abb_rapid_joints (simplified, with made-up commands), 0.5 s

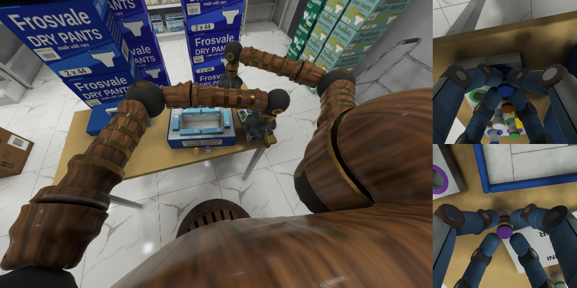R joints 57 78 -90 101 78 -92 24, 686 -332 49, 0 0 -100, 94 34 0, 26, tips 0 -23 179, 23 0 179, 0 23 179, -23 0 179. L joints -20 83 -94 93 70 -89 52, 424 -357 50, 21 -4 -98, -46 88 -13, 16, tips 0 17 179, 17 0 178, 0 -18 179, -19 0 179. Torso joints 244. Base. Camera 99 -28 672, 47 -18 -87, -36 -93 0
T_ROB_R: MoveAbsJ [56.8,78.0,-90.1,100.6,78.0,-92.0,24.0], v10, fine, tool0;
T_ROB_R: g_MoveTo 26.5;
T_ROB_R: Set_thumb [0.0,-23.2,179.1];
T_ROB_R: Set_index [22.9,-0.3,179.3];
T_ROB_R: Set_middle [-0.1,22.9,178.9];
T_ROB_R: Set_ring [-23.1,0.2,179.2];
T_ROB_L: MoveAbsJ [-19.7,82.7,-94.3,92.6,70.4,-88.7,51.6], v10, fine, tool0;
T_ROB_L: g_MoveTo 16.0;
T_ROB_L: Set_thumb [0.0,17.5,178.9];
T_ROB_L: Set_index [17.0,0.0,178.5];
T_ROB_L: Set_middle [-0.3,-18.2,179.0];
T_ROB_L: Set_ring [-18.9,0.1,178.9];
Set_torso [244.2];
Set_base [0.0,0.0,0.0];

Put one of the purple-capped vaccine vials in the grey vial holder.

T_ROB_R: g_MoveTo 1.7;
T_ROB_R: Set_thumb [0.0,-14.4,178.7];
T_ROB_R: Set_index [13.0,-0.3,177.8];
T_ROB_R: Set_middle [-0.1,15.6,178.6];
T_ROB_R: Set_ring [-13.3,0.3,177.8];
T_ROB_L: MoveAbsJ [-19.6,82.7,-94.3,92.6,70.4,-88.6,51.5], v10, fine, tool0;
T_ROB_L: g_MoveTo 21.3;
T_ROB_L: Set_thumb [0.0,20.4,179.1];
T_ROB_L: Set_index [20.1,0.0,178.9];
T_ROB_L: Set_middle [-0.3,-21.3,179.4];
T_ROB_L: Set_ring [-21.6,0.2,179.4];
